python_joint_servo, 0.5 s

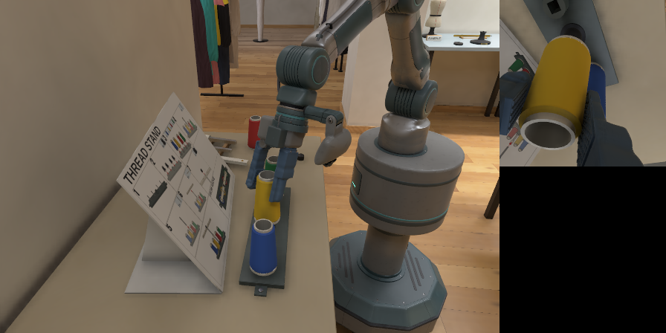R joints -55 31 82 4 46 0, 420 575 154, 17 32 -93, -80 60 6, 48. Torso joints 22. Base. Camera 378 1143 558, 14 -85 -51, -99 -15 -2
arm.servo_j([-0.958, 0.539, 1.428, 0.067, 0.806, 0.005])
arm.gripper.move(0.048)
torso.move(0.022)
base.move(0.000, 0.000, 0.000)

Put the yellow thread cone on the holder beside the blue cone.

arm.servo_j([-0.960, 0.585, 1.503, 0.075, 0.685, -0.005])
arm.gripper.move(0.038)
